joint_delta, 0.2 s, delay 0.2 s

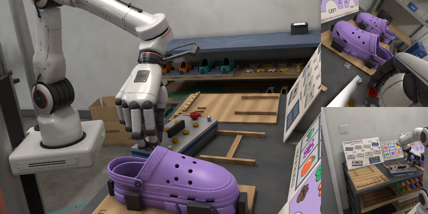R joints 33 7 109 -62 75 78, 426 -384 867, 1 0 -100, -38 -92 0, 20, tips 22 46 176, 34 86 178, 9 89 178, -14 57 92, -30 56 84. Torso joints 333. Base. Camera 482 -1199 1224, -3 95 -31, 99 0 -11

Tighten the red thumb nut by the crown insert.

R492562422477651571483t502520494i498488497m500488496r500500494l501501494 B500500500
